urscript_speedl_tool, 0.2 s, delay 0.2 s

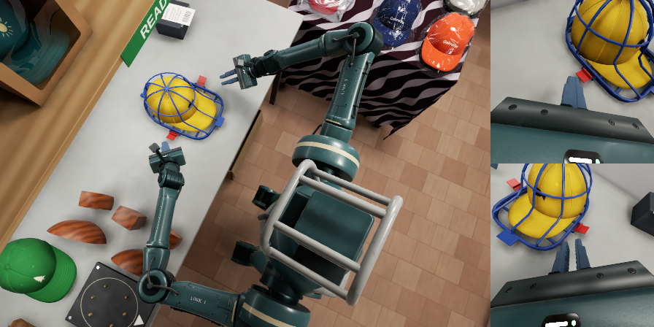R -70 1030 564, -81 59 1, -27 -37 89, 13. L -281 1054 316, -28 63 72, 95 7 31, 0. Base. Camera 1108, 1 97 23, 100 -1 0

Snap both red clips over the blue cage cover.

speedl(in_tool([-0.016, 0.128, 0.142, 0.17, 0.18, -0.35]), a=5) # right
rq_move(255) # right
speedl(in_tool([-0.006, -0.004, 0.011, 0.28, -0.08, -0.17]), a=5) # left
rq_move(254) # left
set_base([0.000, 0.000, 0.00])
